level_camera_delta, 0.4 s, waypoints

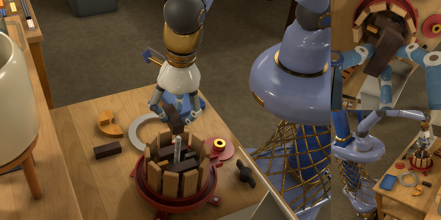R 40 589 627, -1 100 0, 94 1 33, 32, tips 0 -26 146, 20 12 146, -19 12 146. Base. Camera 843, 2 68 74, 100 -3 0

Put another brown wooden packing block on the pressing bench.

R548534595500565499485t500506498i501497500m499497500
